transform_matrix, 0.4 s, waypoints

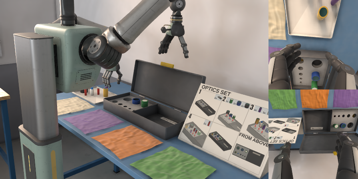R 502 -248 409, 0 0 -100, 0 100 0, 126, tips 0 -75 145, 23 74 147, 0 74 147, -23 74 147. L 518 252 136, 0 -1 -100, 100 -5 0, 70, tips 0 45 145, 23 -43 146, 0 -43 146, -23 -43 147. Base. Camera -597 -1107 647, 66 69 -30, 72 -69 2
right matrix: -1.000 0.000 -0.001 0.502 0.000 1.000 0.001 -0.248 0.001 0.001 -1.000 0.409; gripper: 0.126; thumb: 0.000 -0.075 0.145; index: 0.023 0.074 0.147; middle: 0.000 0.074 0.147; ring: -0.023 0.074 0.147
left matrix: 0.050 0.999 -0.003 0.518 0.999 -0.050 -0.005 0.252 -0.005 -0.002 -1.000 0.136; gripper: 0.070; thumb: 0.000 0.045 0.145; index: 0.023 -0.043 0.146; middle: 0.000 -0.043 0.146; ring: -0.023 -0.043 0.147
base: 0.000 0.000 0.000

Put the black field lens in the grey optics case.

right matrix: -1.000 -0.001 0.000 0.502 -0.001 1.000 0.000 -0.247 0.000 0.000 -1.000 0.409
left matrix: 0.049 0.999 -0.003 0.502 0.999 -0.049 -0.003 0.415 -0.003 -0.003 -1.000 0.136; gripper: 0.071; thumb: 0.000 0.044 0.145; middle: 0.000 -0.044 0.146
